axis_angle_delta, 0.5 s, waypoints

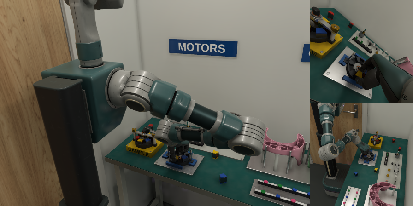R 334 -152 41, 3 0 -100, 100 -8 3, 8, tips 16 30 124, 16 60 126, 7 45 63, -10 43 56, -22 42 51. Base. Camera -541 -541 737, 80 44 -41, 46 -89 -7

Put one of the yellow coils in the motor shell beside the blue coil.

position: 0.4 -0.5 2.3; rotation: 0.00 0.06 -1.00 0.5; gripper: 1.4; thumb: 0.0 -0.6 0.0; index: 0.0 0.6 0.0; middle: 0.0 -0.1 0.1; ring: 0.0 0.0 0.1; little: 0.0 0.0 0.1
base: 0.0 0.0 0.0
